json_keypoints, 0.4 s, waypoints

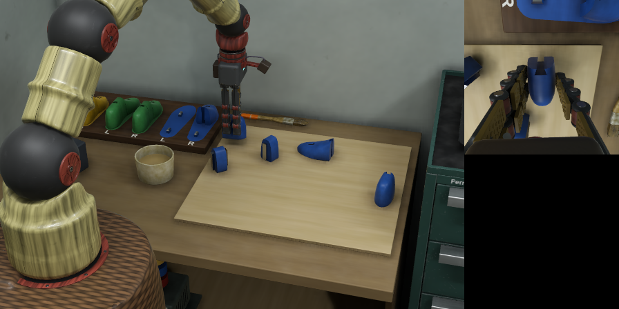R 746 -120 854, 0 0 -100, 100 3 0, 38. Base. Camera -886 -600 1822, 81 24 -53, 27 -96 -2
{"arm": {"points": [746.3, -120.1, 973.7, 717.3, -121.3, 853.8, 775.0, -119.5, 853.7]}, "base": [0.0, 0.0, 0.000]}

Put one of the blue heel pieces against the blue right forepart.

{"arm": {"points": [745.9, -87.2, 985.8, 724.8, -73.9, 865.9, 765.7, -100.3, 865.7]}, "base": [0.0, 0.2, 0.000]}
